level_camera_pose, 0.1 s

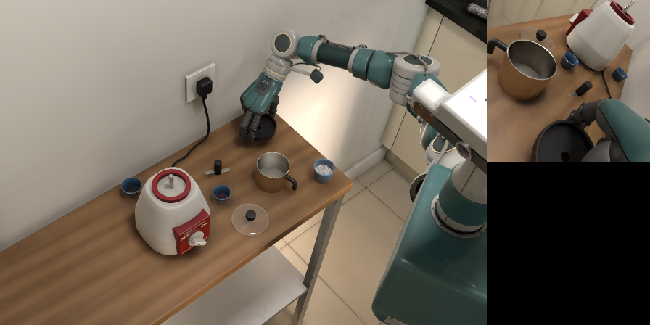R 117 1168 1051, 1 100 0, -64 0 -77, 80, tips 15 1 124, 24 95 125, 6 97 125, -10 40 60, -21 39 54. Base. Camera 2074, 5 78 62, 100 -6 0
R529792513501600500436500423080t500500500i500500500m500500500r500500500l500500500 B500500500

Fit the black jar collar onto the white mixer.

R524783506501600500442500418066t503545494i498476500m500478498r500501498l500501498
